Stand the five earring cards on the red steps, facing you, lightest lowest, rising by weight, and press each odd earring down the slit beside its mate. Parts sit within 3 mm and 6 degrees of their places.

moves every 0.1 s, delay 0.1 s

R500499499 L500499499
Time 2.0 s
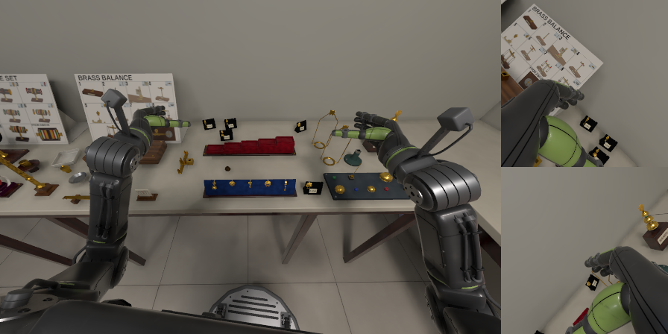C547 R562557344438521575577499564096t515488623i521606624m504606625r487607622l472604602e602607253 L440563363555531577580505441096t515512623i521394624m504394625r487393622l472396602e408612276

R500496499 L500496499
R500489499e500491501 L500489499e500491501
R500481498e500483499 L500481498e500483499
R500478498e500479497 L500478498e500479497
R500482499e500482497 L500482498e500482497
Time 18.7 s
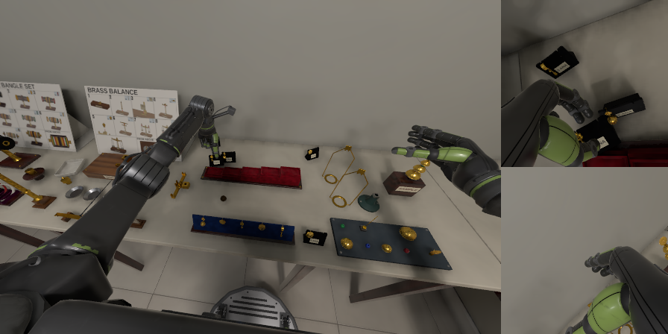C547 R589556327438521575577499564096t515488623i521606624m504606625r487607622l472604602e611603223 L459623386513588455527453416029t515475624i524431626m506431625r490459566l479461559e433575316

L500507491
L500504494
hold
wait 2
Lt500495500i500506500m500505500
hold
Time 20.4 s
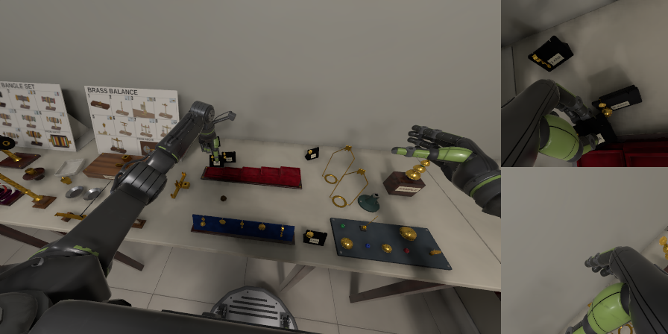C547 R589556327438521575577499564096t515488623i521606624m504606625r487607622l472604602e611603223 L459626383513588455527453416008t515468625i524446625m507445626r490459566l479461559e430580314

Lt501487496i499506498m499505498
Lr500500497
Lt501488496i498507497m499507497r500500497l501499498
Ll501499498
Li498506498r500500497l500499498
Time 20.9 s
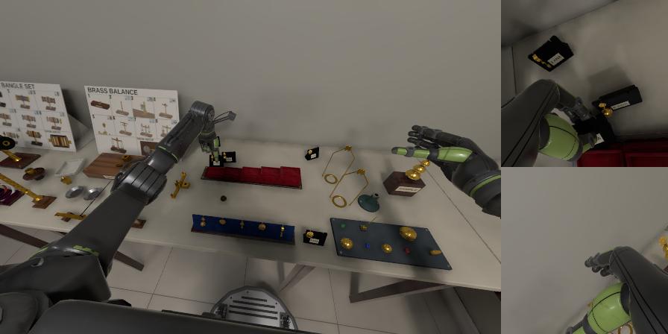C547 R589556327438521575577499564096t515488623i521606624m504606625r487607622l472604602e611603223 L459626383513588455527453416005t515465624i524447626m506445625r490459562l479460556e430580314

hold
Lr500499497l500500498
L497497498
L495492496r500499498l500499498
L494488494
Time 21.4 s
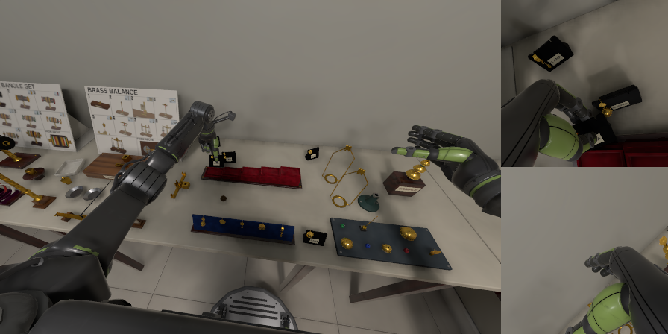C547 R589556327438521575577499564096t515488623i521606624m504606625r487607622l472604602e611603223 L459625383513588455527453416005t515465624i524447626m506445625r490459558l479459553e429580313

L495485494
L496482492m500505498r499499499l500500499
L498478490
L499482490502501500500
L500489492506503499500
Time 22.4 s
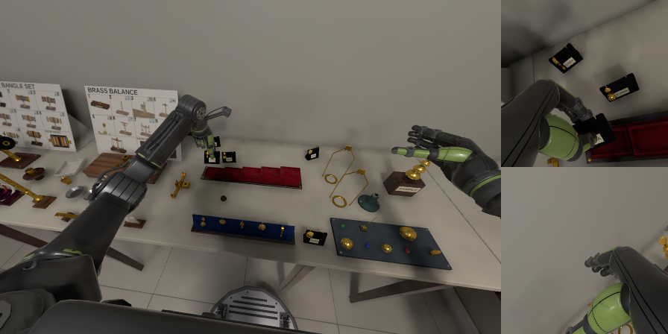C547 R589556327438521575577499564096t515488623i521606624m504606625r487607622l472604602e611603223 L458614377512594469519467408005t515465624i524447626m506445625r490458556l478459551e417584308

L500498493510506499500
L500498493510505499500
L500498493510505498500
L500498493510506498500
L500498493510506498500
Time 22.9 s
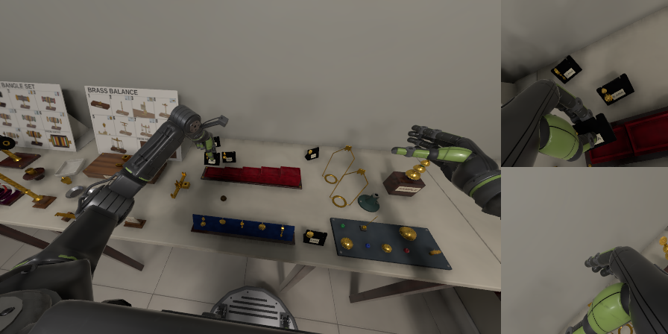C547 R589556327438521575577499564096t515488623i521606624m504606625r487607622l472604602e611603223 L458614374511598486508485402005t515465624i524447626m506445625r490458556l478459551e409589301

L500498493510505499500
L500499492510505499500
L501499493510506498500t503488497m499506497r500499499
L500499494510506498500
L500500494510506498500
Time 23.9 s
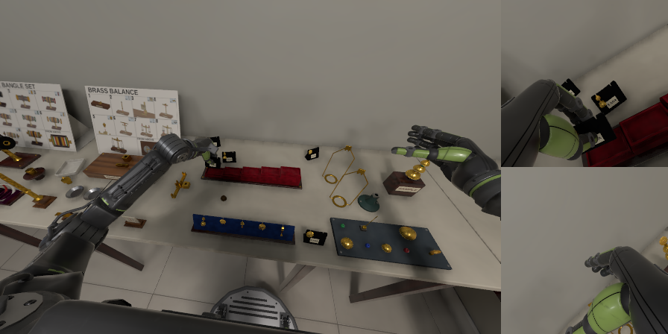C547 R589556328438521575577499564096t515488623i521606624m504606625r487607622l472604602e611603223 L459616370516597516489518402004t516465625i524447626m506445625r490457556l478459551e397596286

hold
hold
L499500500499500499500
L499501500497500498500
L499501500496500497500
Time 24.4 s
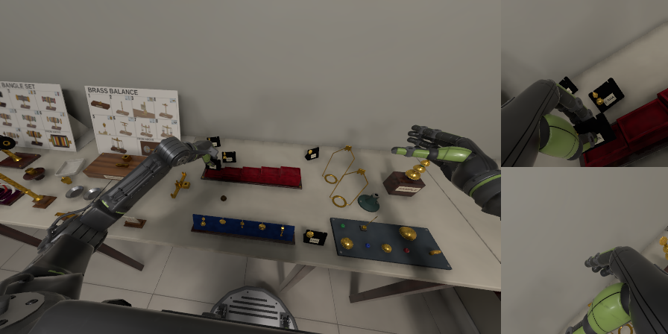C547 R589556328438521575577499564096t515488623i521606624m504606625r487607622l472604602e611603223 L459617370516597516489518402004t515465625i524447626m506445625r490457556l478459551e397596286

L499501500496500497500
L498502500496500497500
L498502500496501498500
L499502501496501498500
L499501500496500498500
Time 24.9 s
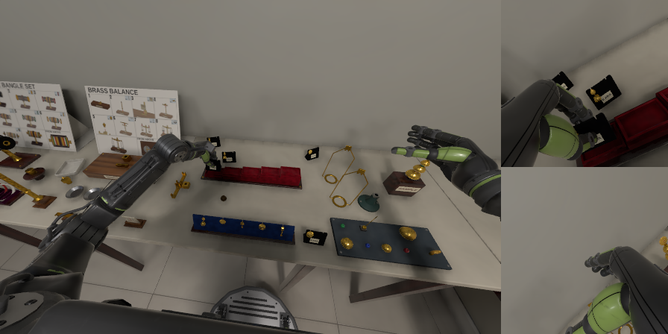C547 R589556328438521575577499564096t515488623i521606624m504606625r487607622l472604602e611603223 L459618370521597507489510401004t515465625i524447626m506445625r490457556l478459551e397595287

L499502500496500498500
L499503500497500498500
L499505500
L499507499
hold
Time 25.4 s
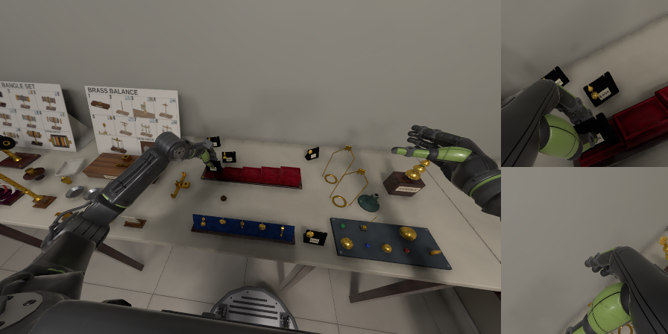C547 R589556328438521575577499564096t515488623i521606624m504606625r487607622l472604602e611603223 L459620370524597502490505401004t515465625i524447626m506445625r490457556l478459551e398595287

L500501499
hold
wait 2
L500500499
L500501499
L499503499
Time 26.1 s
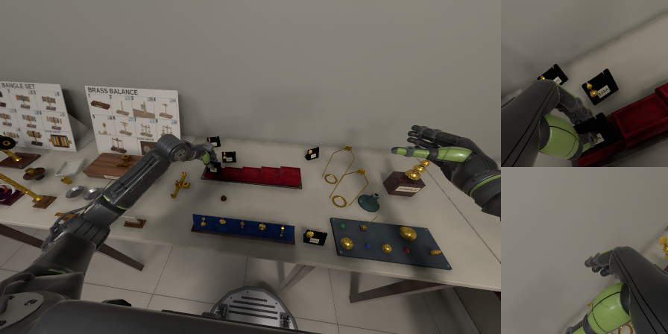C547 R589556328438521575577499564096t515488623i521606624m504606625r487607622l472604602e611603223 L459622370524597503490505401004t515465625i524447626m506445625r490457556l478459551e398596287

L499503499
L499499499t500487496m500504498
hold
hold
hold
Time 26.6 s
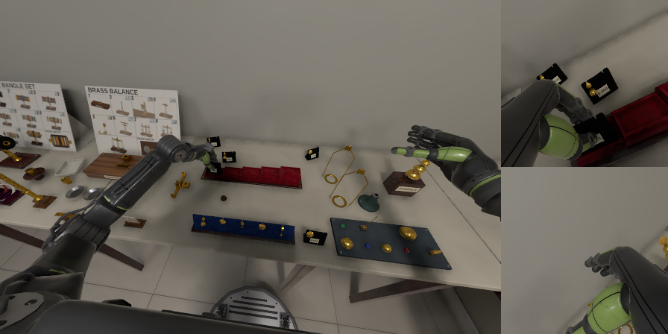C547 R589556328438521575577499564096t515488623i521606624m504606625r487607622l472604602e611603223 L459622370524597503490505401004t515465625i524447626m506445625r490457556l478459551e398596287

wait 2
Lt501490496i499505498m500504498
Lt500496499i500502499m500501499
Lt500501500i500499500m500499500
Lt500503500i500497500m500497500
Lt500504500i500495500m500495500
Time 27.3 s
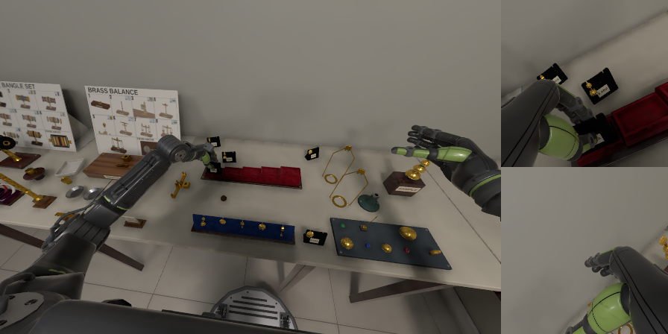C547 R589556328438521575577499564096t515488623i521606624m504606625r487607622l472604602e611603223 L459622370524597503490505401006t515466625i524446626m506444625r490457556l478459551e398596287

Lt500512500i500483500m500488500r500501502l500501501
Lt500508500i499487500r500502506l501502505
Lt500504500r500501504l501501504
Lr500503504
Lr500502504l500500502
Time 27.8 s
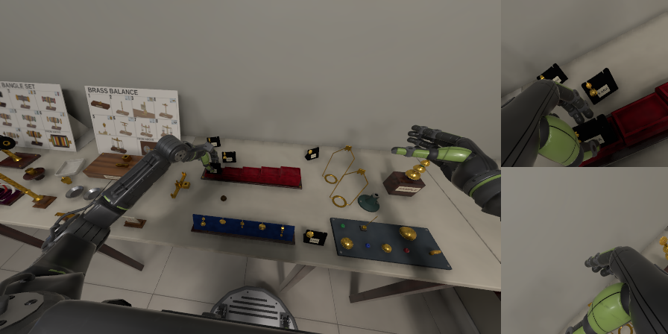C547 R589556328438521575577499564096t515488623i521606624m504606625r487607622l472604602e611603223 L459622370524597503490505401030t515476625i524431626m506432625r490459560l478460555e398596287

hold
hold
L500488501r500500502l500500502
L500477502
L500469504r500499501
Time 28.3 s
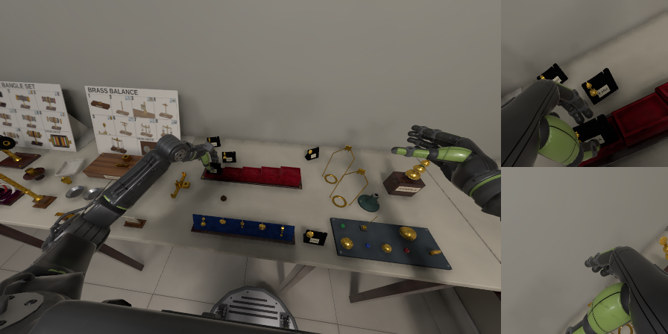C547 R589556328438521575577499564096t515488623i521606624m504606625r487607622l472604602e611603223 L459621370524597502490505401030t515476625i523431626m506432625r490461564l478460557e398596287

L498469508r500499501l501500501
L496477524501495501500
L493487540503490503500
L491495549505488504500l500501501
L491498552506488504500
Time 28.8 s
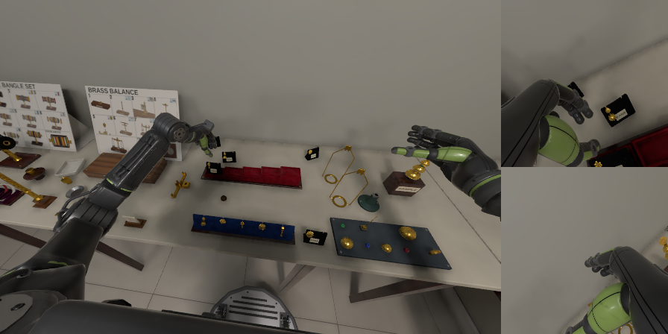C547 R589556328438521575577499564096t515488623i521606624m504606625r487607622l472604602e611603223 L457609381522597506496507400030t515476625i523431626m506432625r490460566l479460559e403590297

L491499553506487504500
L491499551505487504500
L492503545505488504500
L493508537505490504500
L495513523504494502500
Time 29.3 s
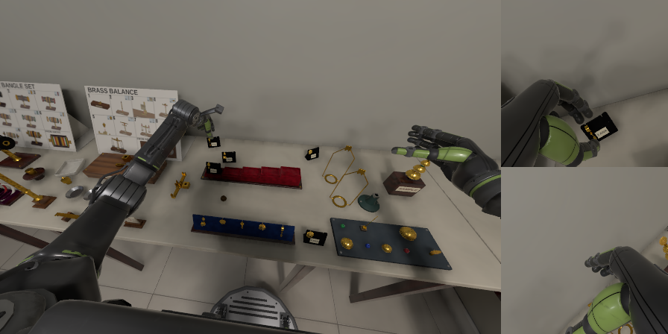C547 R589556327438521575577499564096t515488623i521606624m504606625r487607622l472604602e611603223 L452610410512598518519516403030t515476625i523431626m506432625r490460566l478461560e422583310

L496515512
L497510504
L498503500
hold
hold
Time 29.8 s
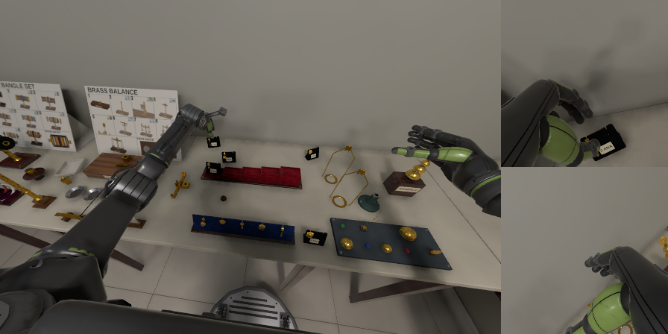C547 R589556327438521575577499564096t515488623i521606624m504606625r487607622l472604602e611603223 L451615415510597521522519404030t515476625i523431626m506432625r490460566l478461560e424583311

L499509501
L499518503500501501500
L499523503
L499521501
L499520499
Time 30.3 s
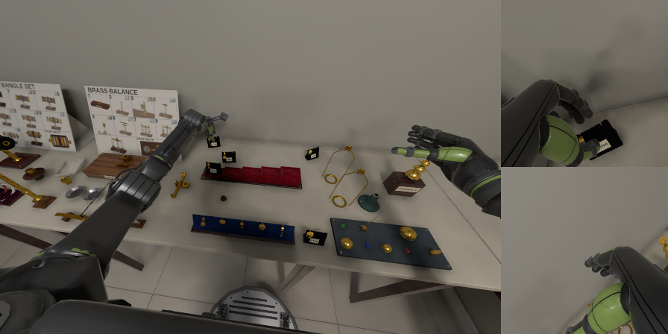C547 R589556327438521575577499564096t515488623i521606624m504606625r487607622l472604602e611603223 L451622417509597521521519404030t515476625i523431626m506432625r490460566l478461560e427585310

L499516499
L499509499
hold
hold
hold
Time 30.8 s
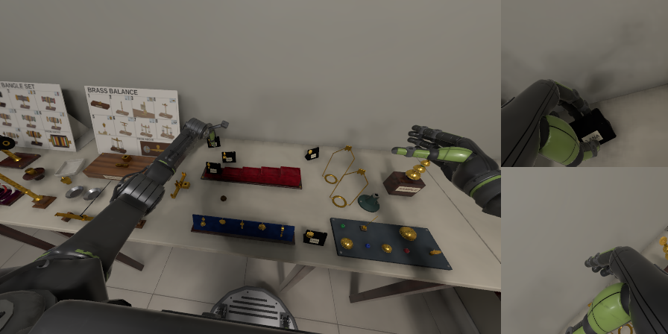C547 R589556327438521575577499564096t515488623i521606624m504606625r487607622l472604602e611603223 L451628417509597521521519404030t515476625i523431626m506432625r490460566l478461560e428587310

Lt500494500i500506500m500504500
hold
Lt500494499i500506499m500504500
Lt500495499i500506499m500505500
Lt500495500i500505500
Lt500497500m500505500
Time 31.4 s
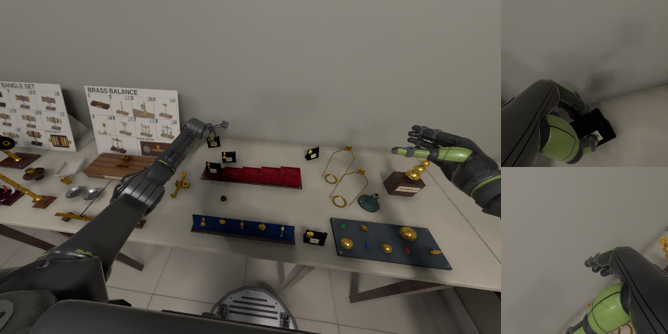C547 R589556327438521575577499564096t515488623i521606624m504606625r487607622l472604602e611603223 L451628417509597521521519404014t515468624i523440625m506438625r490460566l478461560e428587310

Lt500497500i500504500m501505500
Lt500501500i500501500m501505500
Lt500499500i500501500m500500499
Lt501493498i500503499m499501499r500500499l501499499
Lt501488496i499505498m499503498r500500497l501500497
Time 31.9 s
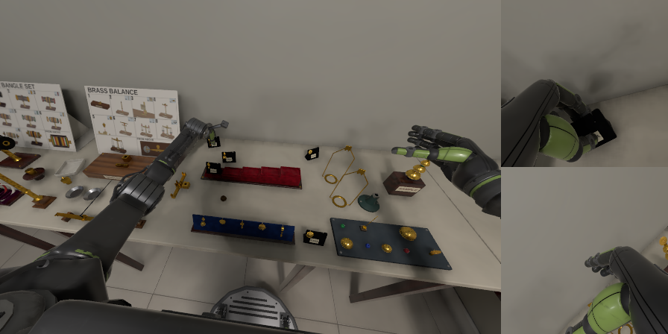C547 R589556327438521575577499564096t515488623i521606624m504606625r487607622l472604602e611603223 L451628417509597521521519404011t515467625i524442626m506442625r490460566l478461560e428587310

Lt501488496i499506498m500505498l501500497
Lr500500497l501500497
Lt501490497i499506498m500505498r500500497l501500497
Lr500500497
Lr500500497l500500498
hold
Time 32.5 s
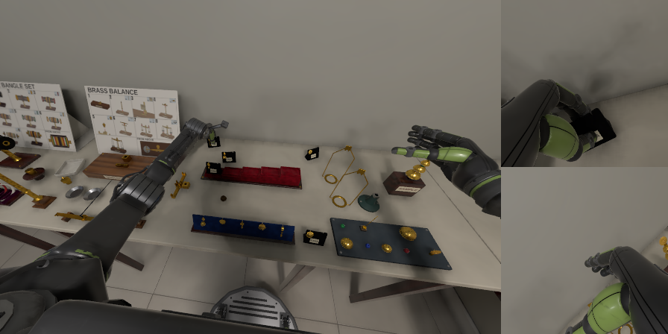C547 R589556327438521575577499564096t515488623i521606624m504606625r487607622l472604602e611603223 L451628417509597521521519404008t515465624i524443625m506442625r490460561l479461554e428587310

L499494499r500499497l500499498
L499487499
L499476499e493490503
L500466499r500499499l500499499
L499461499
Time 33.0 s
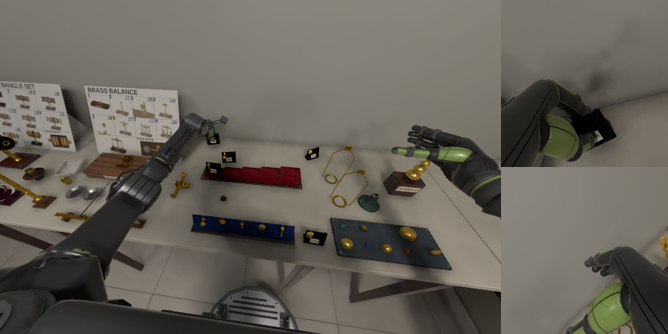C547 R589556327438521575577499564096t515488623i521606624m504606625r487607622l472604602e611603223 L451621417509597521521519404008t515465624i524443625m506442625r490459558l479460552e426585310

L499462498
L499468498r499499499l500499499
L499478499
L499487499
hold
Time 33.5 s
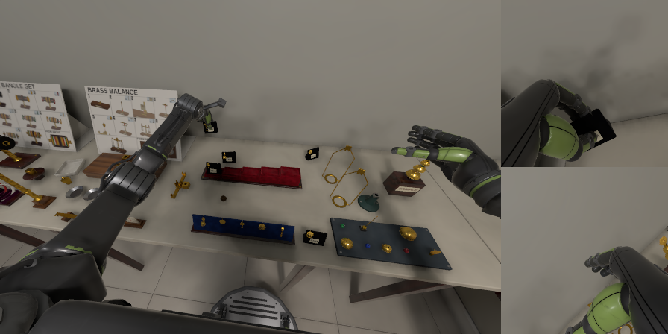C547 R589556327438521575577499564096t515488623i521606624m504606625r487607622l472604602e611603223 L451606417509597521521519404007t515465624i524443625m506442625r490458556l478458551e424579313

L499497499
hold
hold
B497497500
B488490500
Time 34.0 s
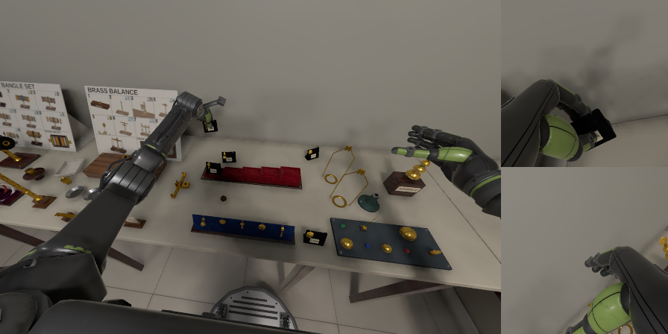C547 R589556327438521575577499564096t515488623i521606624m504606625r487607622l472604602e611603223 L451605417509597521521519404007t515465624i524443625m506442625r490458556l478458551e424578313

B476480500
B466471500
B459465500
B459465500
B462468500
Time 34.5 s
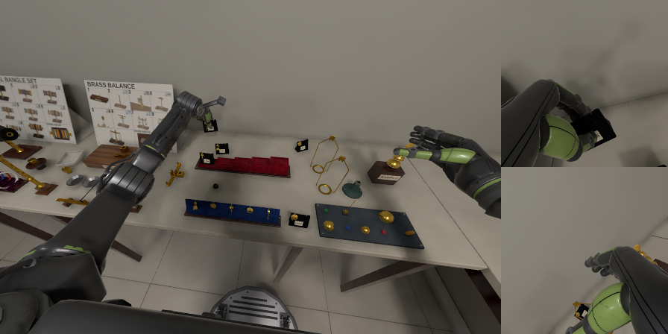C547 R589556326438520576577498564096t515488623i521606624m504606625r487607622l472604602e609603225 L451604416509597521521519404007t515465624i524443625m506442625r490458556l478458551e422579315

B470475500
B482485500
L495503503500500499500
hold
hold
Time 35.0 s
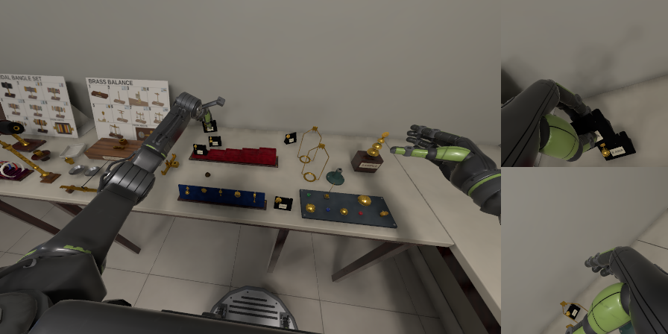C546 R589556328438521576577498564096t515488623i521606624m504606625r487607622l472604602e610603225 L450605417509597522521519404007t515465624i524443625m506442625r490458556l478458551e423578314

hold
hold
hold
L500498498
hold
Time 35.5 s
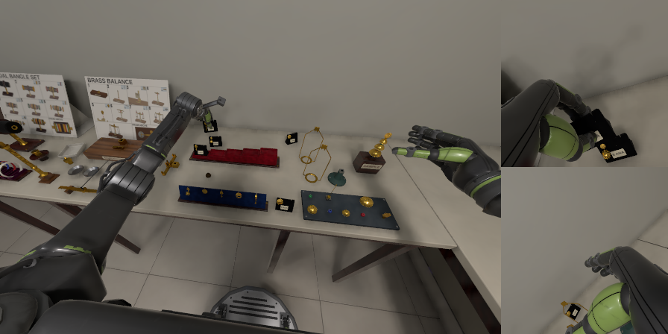C547 R589556327438521575577499564096t515488623i521606624m504606625r487607622l472604602e610603223 L451605417509597522521519404007t515465624i524443625m506442625r490458556l478458551e423579313

hold
hold
L502498491500504500500
L506498481499508500500
L509500472498512500500
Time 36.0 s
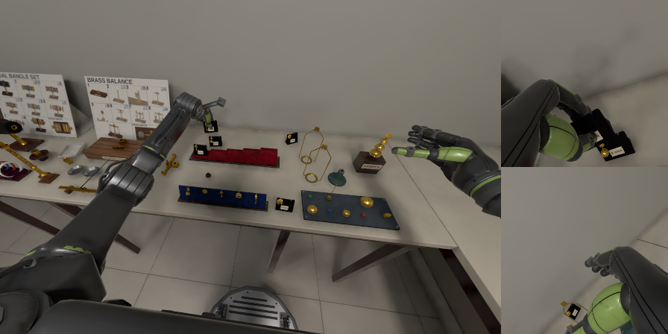C547 R589556327438521575577499564096t515488623i521606624m504606625r487607622l472604602e611603223 L451605414510597521517519403007t515465624i524443625m506442625r490458556l478458551e423579312

L511501468498515500500
L511504468497517500500
L510507472497516500500
L508513478498511500500
L507518484499506500500
